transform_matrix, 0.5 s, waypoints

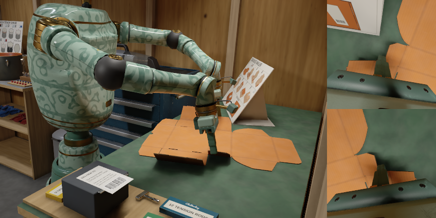R 612 -232 54, 24 -6 -97, -6 -100 5, 0. L 610 163 53, 23 4 -97, 7 -100 -3, 0. Base. Camera 636 -1109 450, -21 93 -29, 97 23 3
right matrix: 0.968 -0.061 0.244 0.612 -0.046 -0.997 -0.064 -0.232 0.247 0.050 -0.968 0.054; gripper: 0.000
left matrix: 0.970 0.075 0.231 0.610 0.067 -0.997 0.042 0.163 0.233 -0.025 -0.972 0.053; gripper: 0.000
base: 0.000 0.000 0.000

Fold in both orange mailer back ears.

right matrix: 0.971 -0.009 0.240 0.614 -0.024 -0.998 0.059 -0.184 0.239 -0.063 -0.969 0.073
left matrix: 0.971 0.023 0.237 0.612 0.044 -0.996 -0.084 0.116 0.234 0.092 -0.968 0.072
